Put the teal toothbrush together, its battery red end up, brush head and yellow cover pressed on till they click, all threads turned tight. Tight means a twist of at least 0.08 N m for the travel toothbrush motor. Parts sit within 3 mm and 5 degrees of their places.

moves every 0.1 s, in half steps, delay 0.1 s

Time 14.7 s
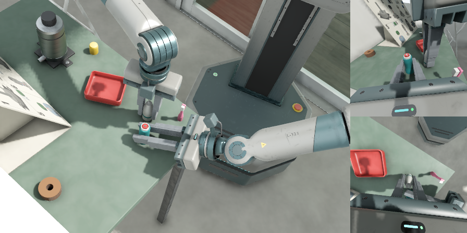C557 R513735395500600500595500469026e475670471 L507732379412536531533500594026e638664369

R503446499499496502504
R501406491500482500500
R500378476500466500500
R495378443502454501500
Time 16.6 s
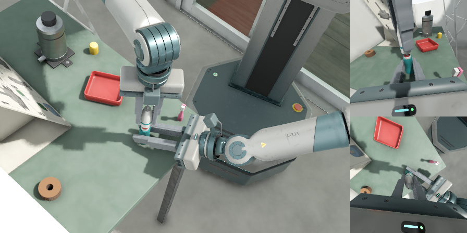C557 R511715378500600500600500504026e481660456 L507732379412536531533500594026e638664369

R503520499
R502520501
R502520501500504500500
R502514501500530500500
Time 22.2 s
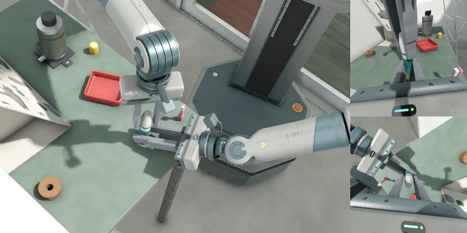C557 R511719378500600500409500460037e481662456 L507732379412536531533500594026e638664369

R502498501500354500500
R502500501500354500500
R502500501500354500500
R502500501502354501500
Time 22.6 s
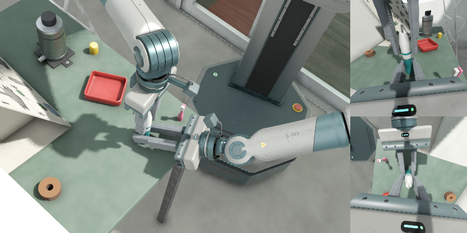C557 R511719377500600500466500406037e481660457 L507732379412536531533500594026e638664369

R502498501502354501500
R503498502500354500500
R503500502500354500500
R501500503500354500500
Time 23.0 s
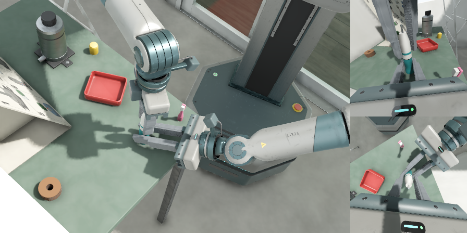C557 R512719378500600500545500410037e481659457 L507732379412536531533500594026e638664369

R502500501502354501500
R502500501502356501500
R502500501500368500500
R502500501500386500500
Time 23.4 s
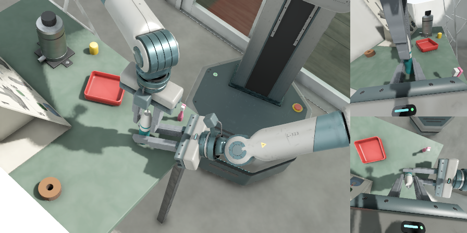C557 R512719378500600500595500469037e480658456 L507732379412536531533500594026e638664369

R502500501500422500500
R502500501
hold
hold
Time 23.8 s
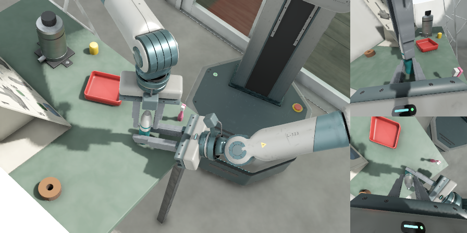C557 R511719378500600500600500502037e480658457 L507732379412536531533500594026e638664369

hold
hold
R502500501500500500484
hold
hold
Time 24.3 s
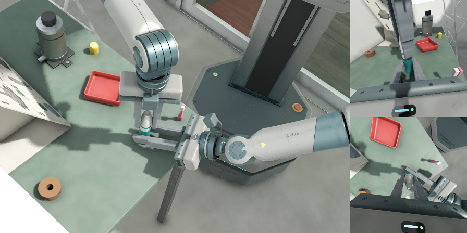C557 R511719378500600500600500502026e480658456 L507732379412536531533500594026e638664369

hold
R502500501499506502500
R502500501499532502493
R502500501500564500504
R502500501500598500500e500498500
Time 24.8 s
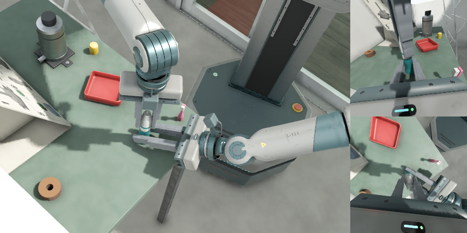C557 R511719378500600500600500494026e480658457 L507732379412536531533500594026e638664369

R502500501500622500500
R502500501500638500500
R502500501500644500500
R502500501500646500500
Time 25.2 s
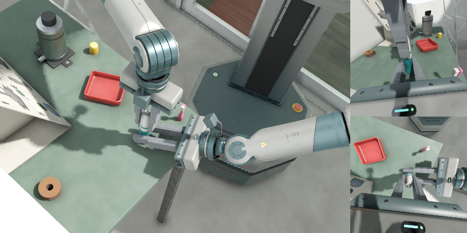C557 R511719378500600500575500434026e480658456 L507732379412536531533500594026e638664369

R502500501500646500500
R502500501500646500500
R502500501500646500500
R503500502500648500500
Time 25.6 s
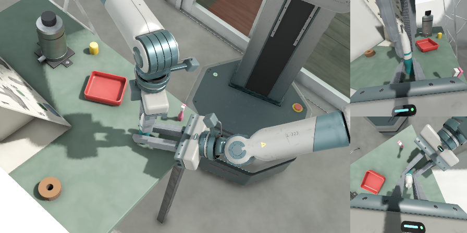C557 R511719378500600500504500400026e481660456 L506732379412536531533499594026e638664369

R503500502499648502500
R503500502499648502500
R502500501498646499500
R502500501498646499500
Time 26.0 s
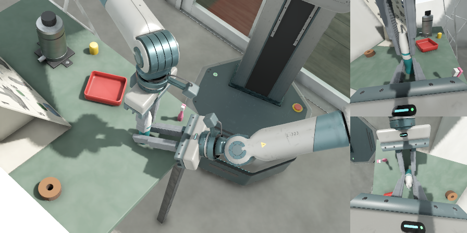C557 R511719378500600500430500429026e481661456 L507732379412536531533500594026e638664369

R502500501498646499500
R502500501500648500500
R502500501500648500500e502504497
R503500502500646500500
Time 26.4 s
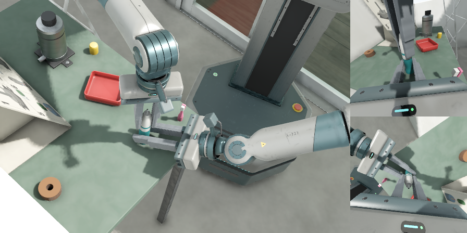C557 R511719378500600500400500502026e481663456 L507732379412536531533500594026e638664369

R503500502500646500500
R503500502500646500500
R502500501498648499500
R502500501498648499500
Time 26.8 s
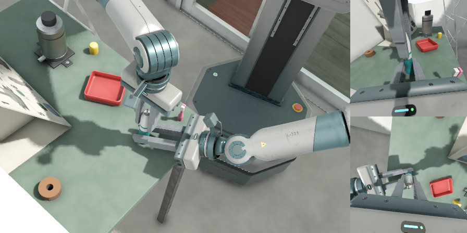C557 R511719378500600500433500574026e482664456 L507732379412536531533500594026e638664369

R502500501500646500500
R502500501500646500500
R502500501500644500500
R503500502500634500500
